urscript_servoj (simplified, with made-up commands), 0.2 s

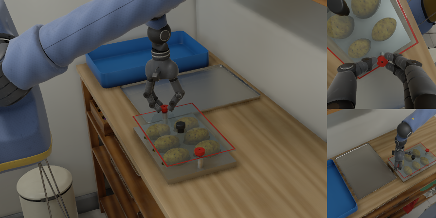R joints 120 22 -119 128 -60 12 50, 571 -33 92, 1 1 -100, -79 62 0, 19, tips 0 -22 176, 15 17 177, -15 22 177. Torso joints 611. Base. Camera 68 -1606 958, 27 84 -47, 94 -33 -6
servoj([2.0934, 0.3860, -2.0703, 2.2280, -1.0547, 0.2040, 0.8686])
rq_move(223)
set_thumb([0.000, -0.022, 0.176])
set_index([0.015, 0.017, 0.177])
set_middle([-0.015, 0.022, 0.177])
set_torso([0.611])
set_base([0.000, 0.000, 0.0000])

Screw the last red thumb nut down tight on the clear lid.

servoj([2.0723, 0.3927, -2.0499, 2.2257, -1.0801, 0.1963, 1.2924])
rq_move(247)
set_thumb([0.000, -0.007, 0.170])
set_index([0.015, 0.005, 0.173])
set_middle([-0.015, 0.008, 0.172])
set_torso([0.612])
set_base([0.000, 0.000, 0.0003])
